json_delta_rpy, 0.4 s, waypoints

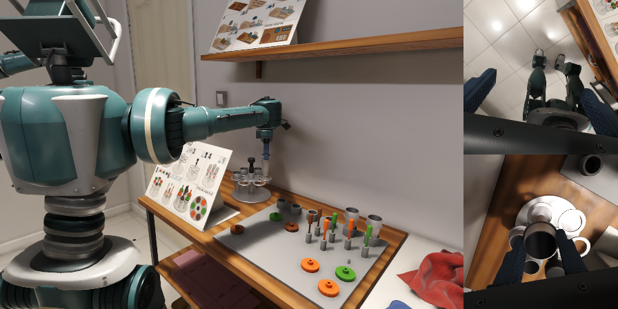R 542 -487 189, -1 0 -100, -100 4 1, 39. L 309 170 389, 0 0 -100, 0 -100 0, 110. Base. Camera -552 -432 511, 96 8 -28, 8 -100 -1

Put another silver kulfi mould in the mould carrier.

{"right": {"position": {"x": -1.9, "y": -1.2, "z": -54.5}, "rotation": {"roll": 0.0, "pitch": -0.5, "yaw": 0.0}, "grip": 0.27}, "left": {"position": {"x": 0.0, "y": -0.1, "z": 0.0}}}
